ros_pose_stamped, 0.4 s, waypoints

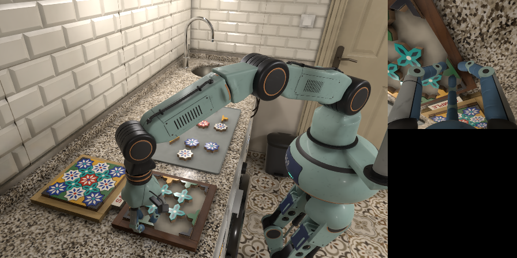R 602 324 32, -1 -1 -100, 97 24 -1, 27, tips 0 -22 147, 19 10 146, -19 11 146. Base. Camera 485 795 596, -1 -86 -51, -100 0 3
pose: {position: {x: 0.6020, y: 0.3240, z: 0.0319}, orientation: {x: 0.617, y: 0.787, z: -0.006, w: 0.000}}
gripper: {position: 0.0270}
thumb: {thumb_x: 0.0000, thumb_y: -0.0217, thumb_z: 0.1466}
index: {index_x: 0.0186, index_y: 0.0103, index_z: 0.1464}
middle: {middle_x: -0.0186, middle_y: 0.0107, middle_z: 0.1464}
base: {forward: 0.0000, left: 0.0000, turn_left: 0.000}

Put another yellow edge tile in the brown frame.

pose: {position: {x: 0.6011, y: 0.3164, z: 0.0484}, orientation: {x: 0.626, y: 0.780, z: -0.006, w: 0.000}}
gripper: {position: 0.0295}
thumb: {thumb_x: 0.0000, thumb_y: -0.0227, thumb_z: 0.1466}
index: {index_x: 0.0195, index_y: 0.0113, index_z: 0.1463}
middle: {middle_x: -0.0194, middle_y: 0.0112, middle_z: 0.1464}
base: {forward: -0.0001, left: 0.0001, turn_left: 0.000}
